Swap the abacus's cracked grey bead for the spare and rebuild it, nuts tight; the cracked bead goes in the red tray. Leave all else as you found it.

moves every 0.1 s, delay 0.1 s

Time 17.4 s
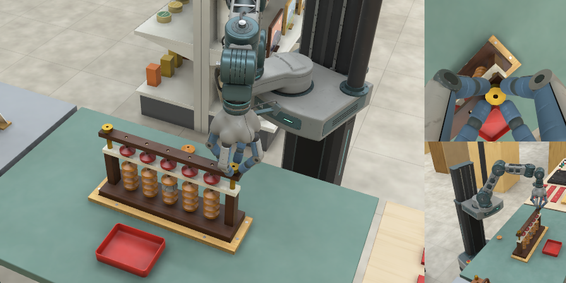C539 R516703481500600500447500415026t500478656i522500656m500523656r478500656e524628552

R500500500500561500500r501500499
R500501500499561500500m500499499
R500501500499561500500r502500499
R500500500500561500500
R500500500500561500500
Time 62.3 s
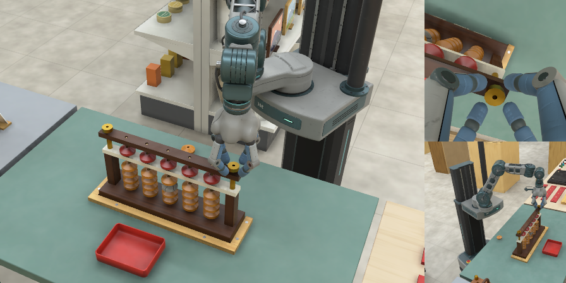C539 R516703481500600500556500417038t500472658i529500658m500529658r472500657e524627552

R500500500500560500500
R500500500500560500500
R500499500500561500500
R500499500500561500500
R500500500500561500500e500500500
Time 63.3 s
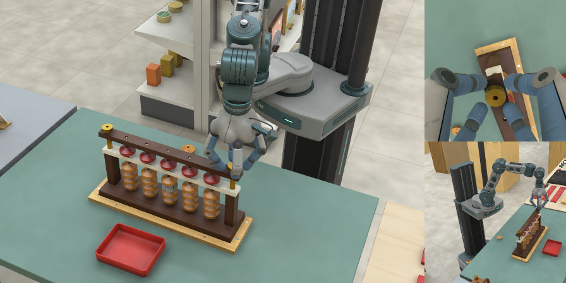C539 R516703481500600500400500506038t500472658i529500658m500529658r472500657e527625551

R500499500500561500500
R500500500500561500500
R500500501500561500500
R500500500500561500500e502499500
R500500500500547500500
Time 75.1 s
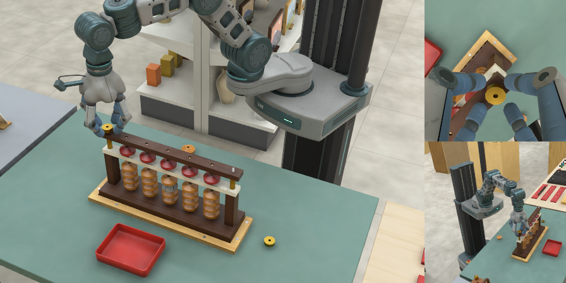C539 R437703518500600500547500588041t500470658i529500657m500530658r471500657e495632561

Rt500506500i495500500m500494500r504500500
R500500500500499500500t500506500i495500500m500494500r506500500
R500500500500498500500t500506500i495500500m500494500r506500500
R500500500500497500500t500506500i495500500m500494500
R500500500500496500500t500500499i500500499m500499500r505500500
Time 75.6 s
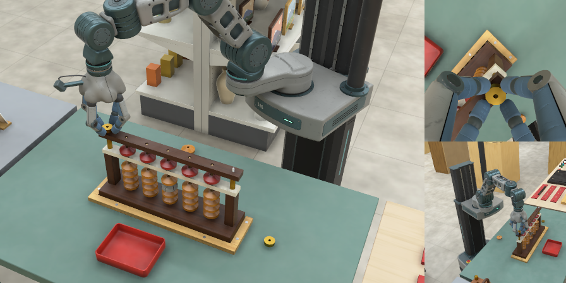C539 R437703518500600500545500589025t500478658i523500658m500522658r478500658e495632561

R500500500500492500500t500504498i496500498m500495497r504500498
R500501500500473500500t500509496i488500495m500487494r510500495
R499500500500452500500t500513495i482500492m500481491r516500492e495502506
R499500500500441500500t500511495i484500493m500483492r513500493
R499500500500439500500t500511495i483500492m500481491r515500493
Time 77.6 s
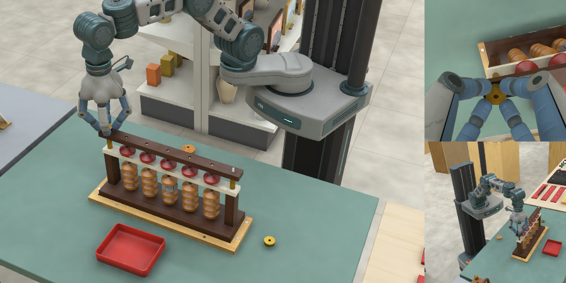C539 R437703519500600500523500403022t500480657i521500657m500521658r480500657e490637568

R501499499500439500500
R501499499500439500500
R501499500500439500500
R501499500500439500500
R501499500500439500500
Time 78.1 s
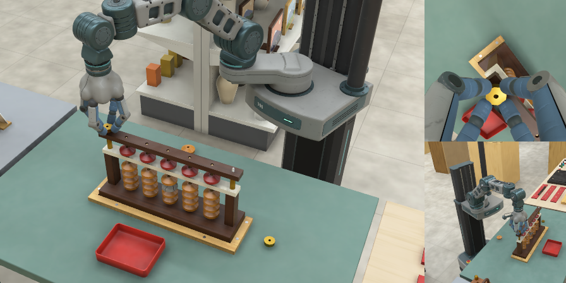C539 R437703518500600500595500467022t500480657i521500657m500521658r480500657e488640569

R501499500500439500500
R501499500499443500500
R500499500500464500500e500502501
R500500500500486500500
Rt500510495i484501492m501482491r514501493
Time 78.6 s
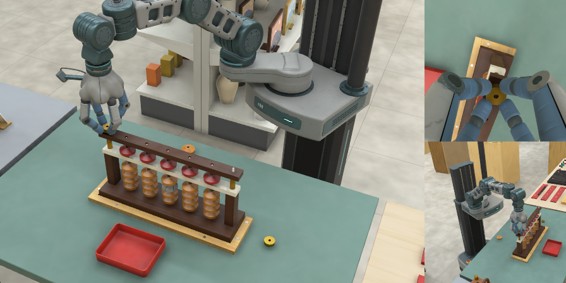C539 R437703518500600500579499561022t500480657i522500657m500521658r480500657e487643570

Rt500509496i485501493m501484492r512501494
Rt500506498i489501496m501488495r509501496
R500499500500503500500t500502500i496500499m500496499r503500499
R500499500500504500500t500499500i501500500m500501500r499500500
R500500500500505500500t500497500i503500500m500503500r497500500
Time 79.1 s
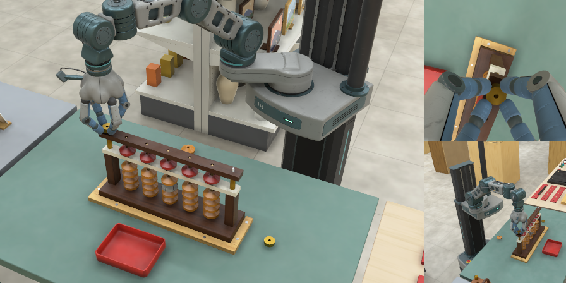C539 R437703518500600500580500560024t500479658i523500658m500522658r480500657e487642570

R500500500500509500500t500495499i505500499m500505499r495500499
R500500500500527500500t500492499i507500499m500507499r492500500
R500500500500548500500t500494499i504500499m500505499r494500500
R500500501500559500500t500497500i502500500
R501500500500561500500m500501500
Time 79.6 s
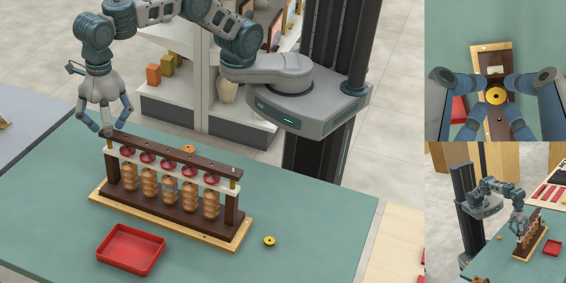C539 R437703518500600500599500513039t500471657i529500657m500529657r472500657e488641569

R500500500500561500500m500499500e501497499
R500500500500561500500
R500500501500561500500
R500500500500560500500
R500500499500560500500e500499497
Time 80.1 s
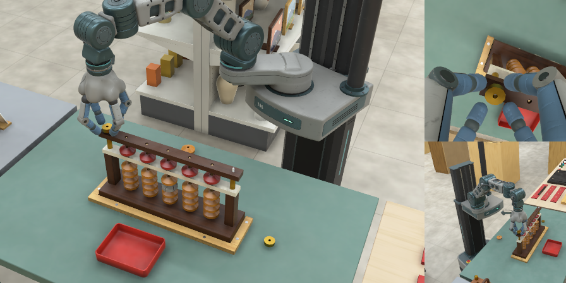C539 R437703518500600499555500417038t500471657i529500657m500528657r471500657e489638569

R500500500500561500500
R500500501500561500500
R500500500500561500500
R500500500500561500500
R500500500500561500500
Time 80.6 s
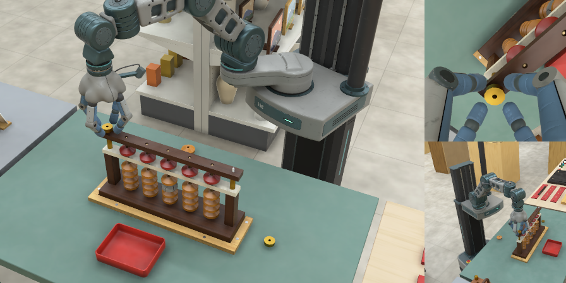C539 R437703518499600500460500409038t500471657i529500657m500528657r471500657e490637568

R500500500500560500500
R500500500500560499500
R500500500500561500500e501499499
R500500500500561500500
R500500500500561500500
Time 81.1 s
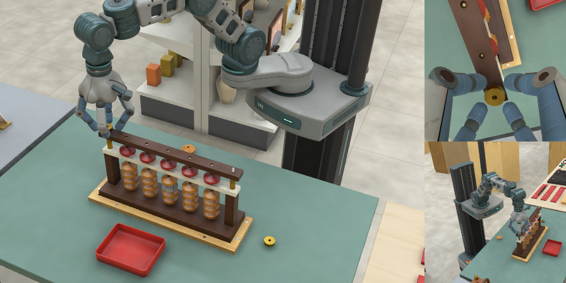C539 R437703518500600501400500507038t500471657i529500657m500528657r471500657e491635566

R500500500500561500500
R501500500500561500500
R500499500500561501500
R500500500500560501500
R500500500500560500500
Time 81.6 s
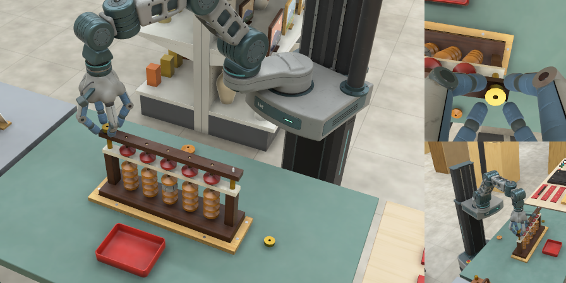C539 R437703518500600500462500593038t500471657i529500657m500528657r471500657e493634564

R500500501500561500500e502499499
R500500500500557500500
R500500500500536500500
R501500499500514500500
R500500500
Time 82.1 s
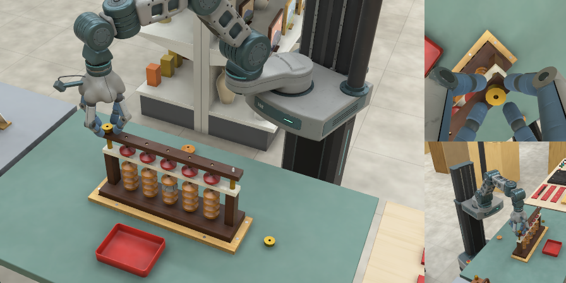C539 R437703518500600500547500588038t500471657i529500657m500528657r471500657e494633562

hold
Rt500504500i495500500m500495500r504500500
R500500500500499500500
R500500500500498500500t500504500i495500500r504500500
R500500500500498500500t500504500i495500500m500495500r504500500
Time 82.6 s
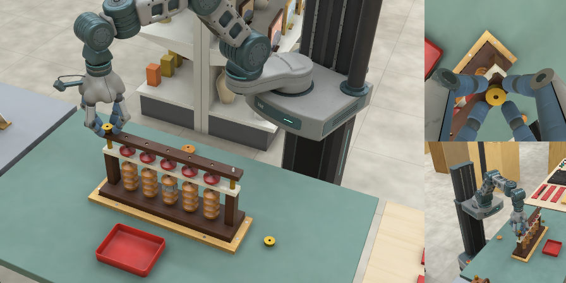C539 R437703518500600500547500588031t500475657i525500657m500524657r474500657e494633562

R500500500500497500500t500504500i495500500m500495500r504500500
R500500500500496500500t500504500i495500500m500495500r504500500
R500500500500492500500t500504500i499500500m500501500r504500500
R500500500500472500500t500499500i500500499r505500500
R500500500500451500500t500502499i495500498m500495498r503500499
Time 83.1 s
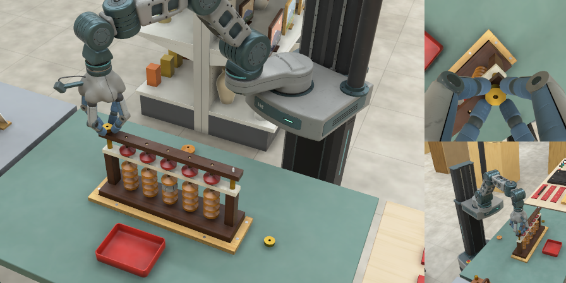C539 R437703518500600500536500593024t500479658i522500658m500522658r479500658e494633562

R500500500500442500500t500506497i487500495m500486495r509500496
R500500500500440500500t500511495i481500491m500480491r515500492
R500500500500439500500t500512494i480500490m500480490r517500490
R500500500500438500500
R500499500499439500500e495503508
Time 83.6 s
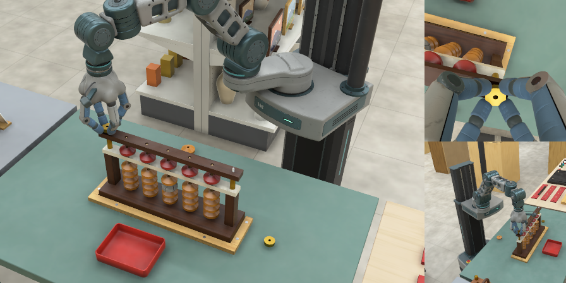C539 R437704518500600501435500576021t500480656i520500657m500520658r480500657e493634564

R500499499500439500500
R500499499500439500500t500510495
R500499499500439499500
R500499499500439499500
R500499499500439500500
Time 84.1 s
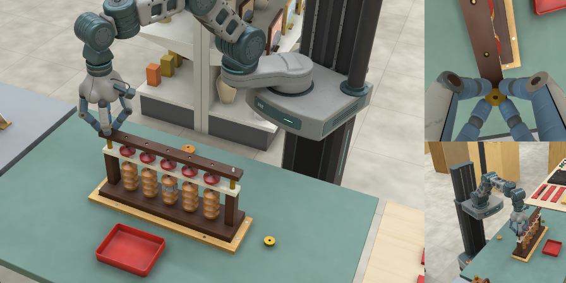C539 R437704519500600500401500487021t500480656i520500657m500520658r480500657e491635566

R500499499500439500500
R500499499500439500500e497505504
R500499499500439500500
R500499499500439500500
R500499499500439500500
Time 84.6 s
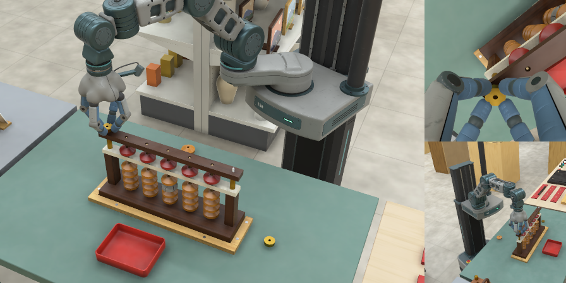C539 R437704519500600500479500402021t500480656i520500657m500520657r480500657e490637568

R500499499500439500500
R500499499500439500500
R500499499500439500500
R501499499500439500500e499506503
R501499499500439500500
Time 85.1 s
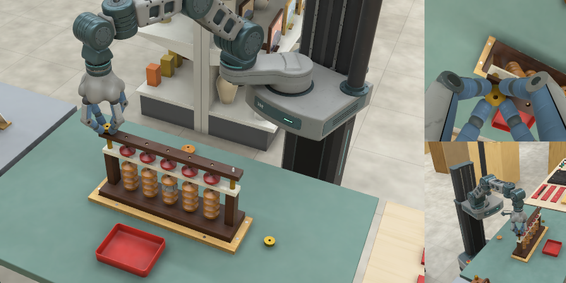C539 R437703519500600500578500438021t500480656i520500657m500520657r480500656e489639569

R501499499500439500500
R501499499499439500500
R501499499499439500500i482499491r516499492
R500499499500443501500e500507502
R500499500500463501500i482499491r516499492
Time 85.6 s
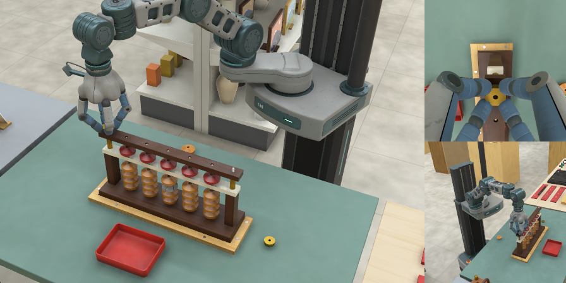C539 R437703518501600500591499542021t500480656i520500657m500520657r480500656e487642570

Ri482499491r516499492
R500499500500498500500i481499491r516499492
Rt500507498i487499494m500486494r511499495
Rt500505498i490499495m500490495r508499496
R501499499500502500500t500502500i496500499m500496499r503500499
R501500499500504500500t500499500i501500500m500501500r499500500
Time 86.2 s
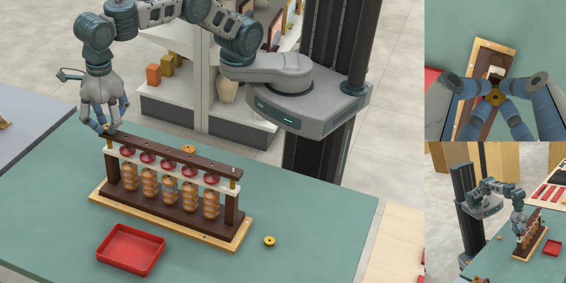C539 R437703518500600500579500561021t500480657i520500657m500520658r480500657e488643570

R500500500500505500500t500497500i503500500m500503500r497500500
R500500500500509500500t500495499i505500499m500505499r495500499
R500500500500528500500t500493499i507500499m500507499r493500500e501497500
R500500500500548500500t500495501i505500500
R500500500500558500500t500497501i503500500m500503500e502494499
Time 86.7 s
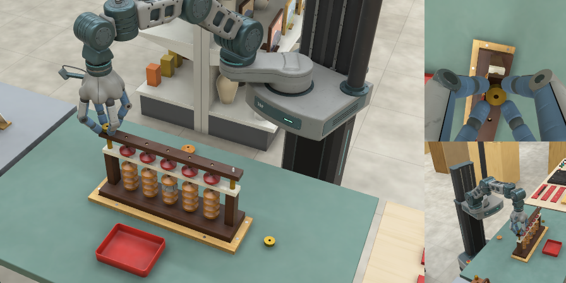C539 R437703518500600500590500543031t500475656i526500657m500525657r475500656e488642569

R500500500500561500500
R501500500500561500500
R500500500500561500500
R500500501500561500500
R500500500500561500500
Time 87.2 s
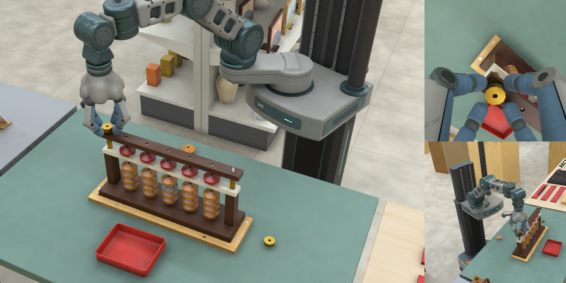C539 R437703518500600500580500440037t500472657i528500657m500528657r472500657e489639569

R500499500500561500500
R500500500500561500500
R500500500500561500500
R500500500500560500500e501499499
R500500500500560500500
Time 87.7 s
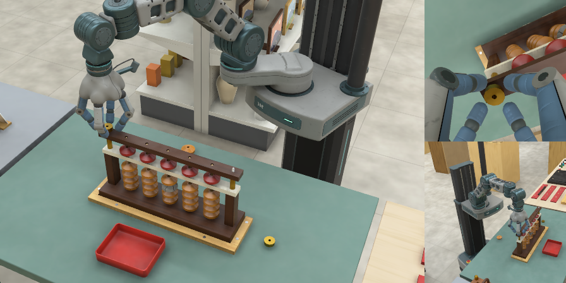C539 R437703518500600500481500402037t500472657i528500657m500528657r472500657e490637568

R500500501500561500500
R500500500500561500500
R500500499500561500500
R500500500500561500500
R500500500500561500500e501498500
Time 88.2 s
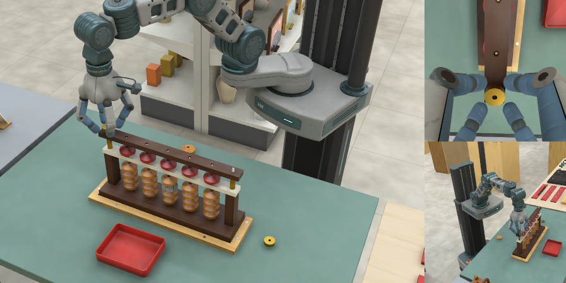C539 R437703518500600500407500463037t500472657i528500657m500528657r472500657e491636566

R501500500500560500500
R500500501500561500500
R500500500500561500500
R500500499500561501500
R500500500500561501500
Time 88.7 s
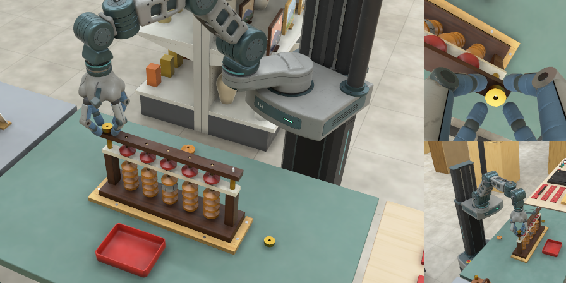C539 R437703518500600500434500575037t500472657i528500657m500528657r472500657e492634565

R500500500500561500500
R500500500500560500500
R500500500500556500500e502499498
R500499500500536500500
R500500501500514500500
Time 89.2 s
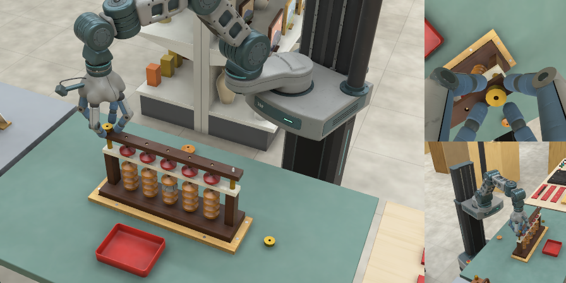C539 R437704518500600500536500593037t500472657i528500657m500528657r472500657e494633562

hold
hold
Rt500505500i495500500m500495500r504500500
R500500501500499500500
R500500500500498500500t500505500
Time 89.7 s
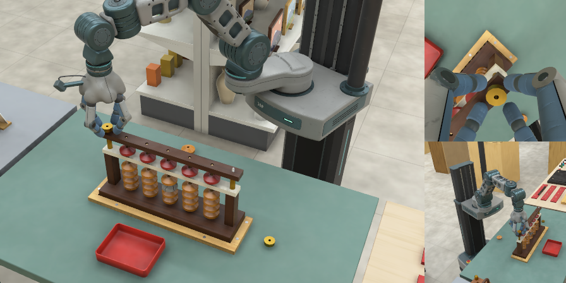C539 R437704518500600500547500588036t500473658i528500657m500528657r472500657e494633562

R500499500500496500500t500505500i495500500m500495500r504500500
R500499500500495500500t500505500i495500500m500495500r504500500
R500500500500492500500t500505500i495500500
R500500500500473500500t500500499i500500499m500501500r504500501
R500500500500452500500t500500499i501500499m500501499r504500500
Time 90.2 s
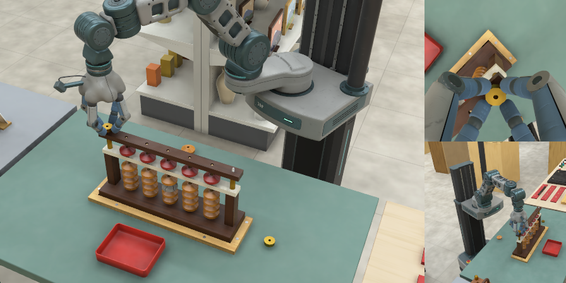C539 R437703518500600500540500592023t500479658i522500658m500522658r478500657e494633563

R500500500500441500500t500502499i498500499m500498499r499500500
R500500500500439500500t500507498i490500497m500490497r505500497
R500500500500439500500t500511496i483500493m500483493r512500493
R500500500500439500500t500513494i480500490m500479490r518500490e495504506
R500500500500439500500i481500491
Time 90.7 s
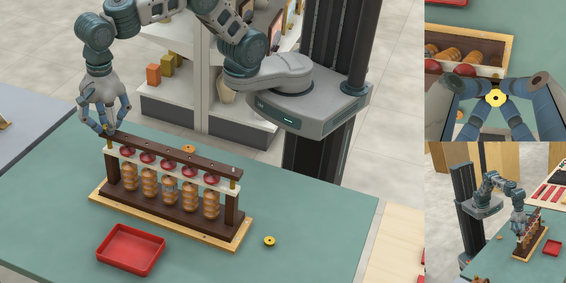C539 R437703518500600500444500583022t500481657i521500657m500522658r479500657e493634564

R500499500500439500500
R499499500500439500500r517500492
R499499500500439500500
R499499500500439500500
R499499499500439500500e496506503
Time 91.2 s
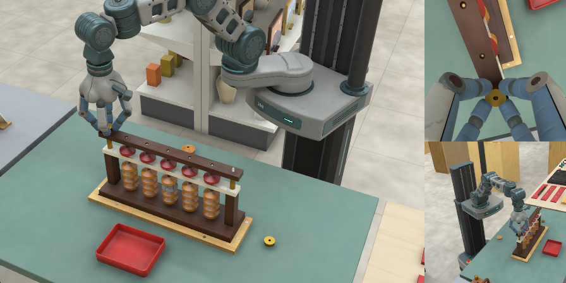C539 R437703518500600500401500486021t500481657i520500657m500521658r480500657e491635566

R499500499500439500500
R499499499500439500500
R499499499500439500500
R500500498500439500500
R500500498500439500500
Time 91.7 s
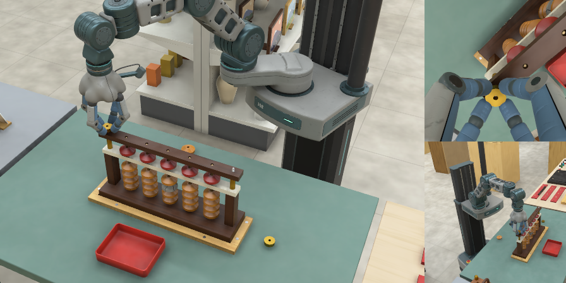C539 R437703519500600500469500405021t500481657i520500657m500521658r480500657e490637568

R500499498500439500500
R500499498500439500500
R501500498500439500500e498506502
R501499499500439501500
R501499499500439500500
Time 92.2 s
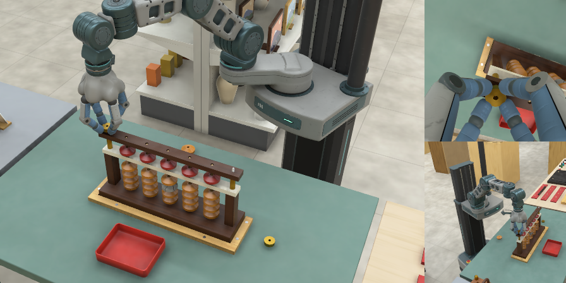C539 R437703519500600500571500430021t500481657i520500657m500521658r480500657e488639569

R501500499500439500500
R501499499500438500500e498507503
R501499499499438500500
R501500499500443500500e498506502
R501500499500464500500
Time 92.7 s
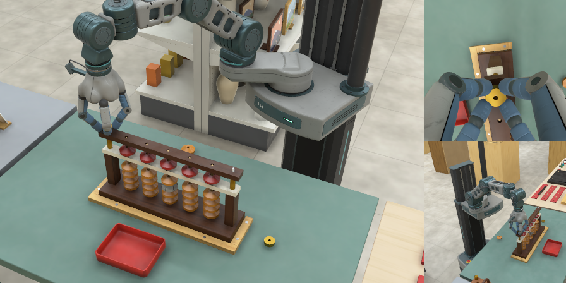C539 R437703518500600500594500533021t500481657i520500657m500521658r480500657e487642570

R501499500500486500500
hold
hold
R501500500500503500500t500509496i486501493m500485493r513501494
R501500500500505500500t500503499i495500498m500495498r504500498
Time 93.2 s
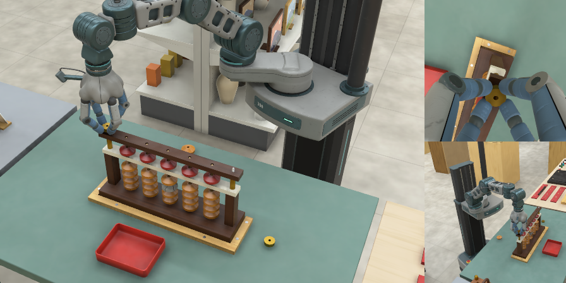C539 R437703518500600500579500562021t500481657i520500658m500521658r480500657e487643570

R501499500500505500500t500499500i501500500m500501500r499500500
R501500500500509500500t500497500i503500500m500503500r497500500
R501500500500528500500t500495500i505500500m500505500r495500500
R501500500500549500500t500491499i507500499m500508499r491500500
R500500500500559500500m500505500r494500501
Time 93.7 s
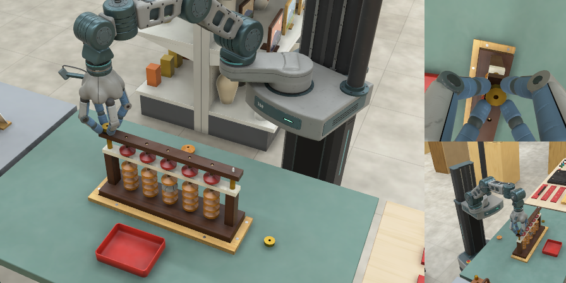C539 R437703518500600500586500551025t500479658i523500658m500523658r478500657e488642570

R499500500500561500500t500496500r497500500
R500500500500561500500i501500500
R500500500500561500500
R500500500500561500500e503493497
R500500500500561500500r499500500
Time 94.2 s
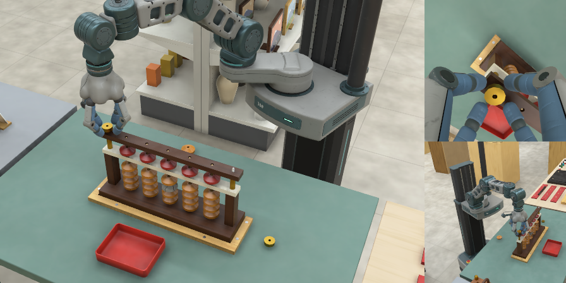C539 R437703518500600500580500440039t500471657i529500657m500529658r472500657e488641569

R501500500500560500500
R500499500500560500500
R499500500500561500500
R500500500500561500500
R501500500500561500500
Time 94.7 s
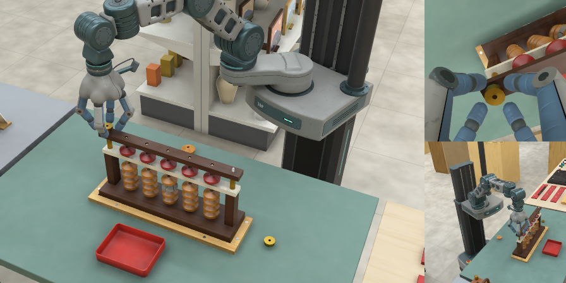C539 R437703518500600500481500402039t500471657i529500657m500529658r471500657e490638568

R500499501500561500500
R500500500500561500500
R500500499500561500500
R500500500500561500500e501499499
R500500500500560500500
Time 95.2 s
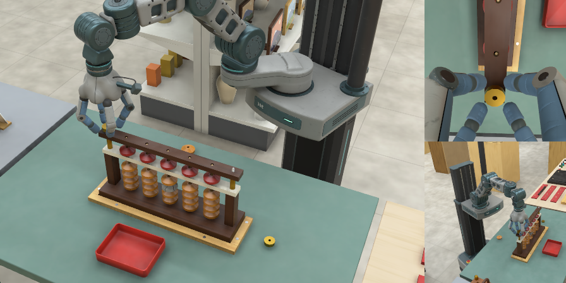C539 R437703518500600501403500474039t500471657i529500657m500529658r471500657e491635566

R499500501500560500500
R500500500500561501500
R500500500500561501500
R500499500500561500500
R500500500500561500500e501499499
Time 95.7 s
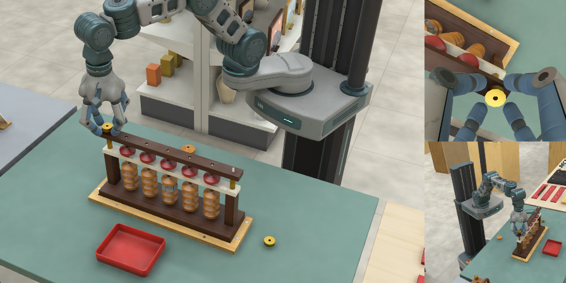C539 R437703518500600500434500575039t500471657i529500657m500529658r471500657e492634564

R500500500500561500500
R500500500500561501500
R500500500500556501500
R501500499500536500500
hold
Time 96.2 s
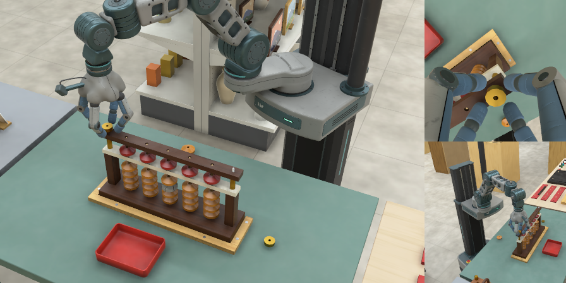C539 R437703518500600500536500593039t500471657i529500657m500529658r471500657e494633563

R500500501500502500500
hold
hold
Rt500505500i495500500m500494500r504500500
R500500500500499500500
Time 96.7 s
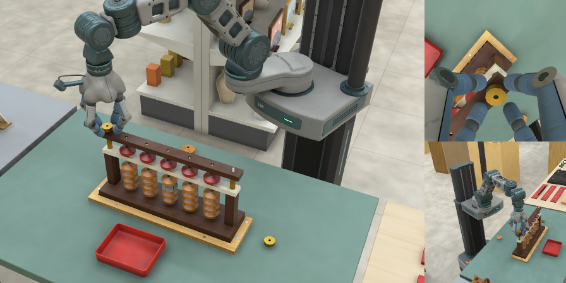C539 R437703518500600500547500588039t500471657i529500657m500529658r471500657e494633563

R500500500500497500500t500505500m500494500r504500500
R500500500500496500500t500505500i495500500m500494500r505500500
R500500500500496500500t500505500i495500500m500494500
R500500500500492500500t500505500m500494500r504500500
R500500500500473500500t500501500i501500500m500499499r505500500
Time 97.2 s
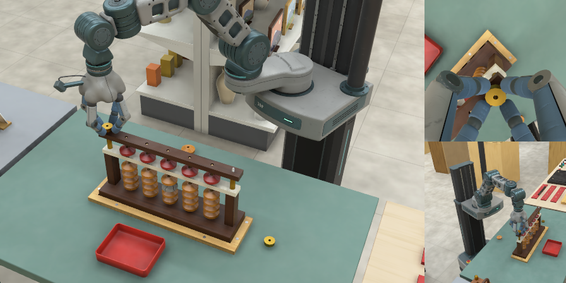C539 R437703518500600500543500590024t500479658i522500657m500522658r477500657e494633563

R500500499500452500500t500500499
R500500500500441500500t500502499i498500499m500497498r501500500
R499499500500439500500t500507497i490500496m500488495r506500497
R499499500500439500500t500511495i484500493m500481492r513500493e494505507
R500500500500439500500t500514494i480500491m500477489r519500490
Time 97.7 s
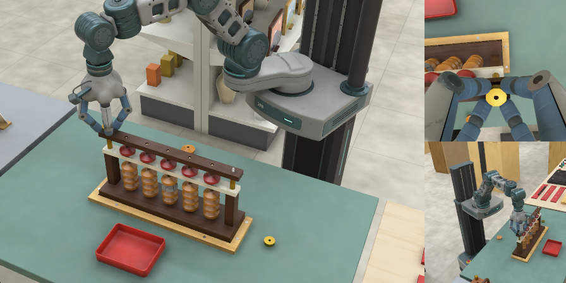C539 R437703518500600500474500597024t500479658i523500658m500522658r479500658e493633564

R500499500499439500500i482500491
R500499499500439500500
R499499499500439500500
R499499499500439500500r517500491
R500499499500439500500
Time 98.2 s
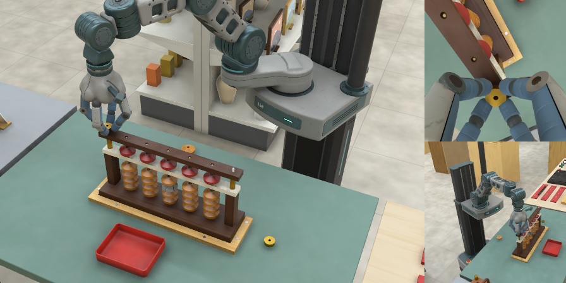C539 R437703519500600500400500509020t500481657i520500657m500520658r481500657e491635566

R500499499500439500500
R500499499500439500500e495507503
R500499499500439500500
R500499499500439500500
R500499498500439500500
